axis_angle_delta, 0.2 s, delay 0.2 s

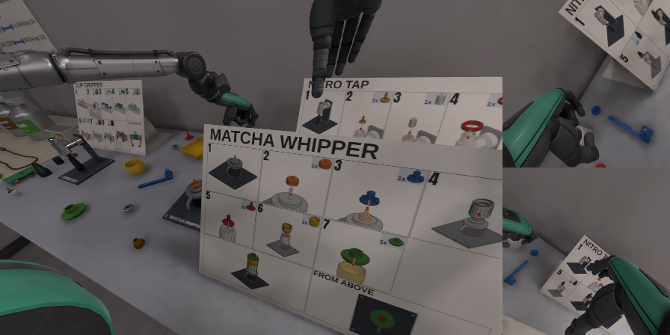R 513 45 1131, 0 0 -100, 100 0 0, 96, tips 15 -12 123, 21 106 124, 4 106 125, -13 107 122, -28 104 102. L 606 250 958, -1 1 -100, -87 50 1, 18, tips 17 -24 106, 17 -70 108, 6 -44 74, -10 -40 66, -21 -39 59. Base. Head 22 27. Camera 191 34 1205, 69 33 -64, 36 -93 -9

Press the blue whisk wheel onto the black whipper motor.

right position: 0.0 0.0 0.0
left position: 8.0 -3.1 -4.6; rotation: -0.61 -0.79 0.05 1.0; gripper: 1.9; thumb: 0.0 0.0 0.0; index: 0.0 0.0 0.0; middle: 0.0 0.0 0.0; ring: 0.0 0.0 0.0; little: 0.0 0.0 0.0
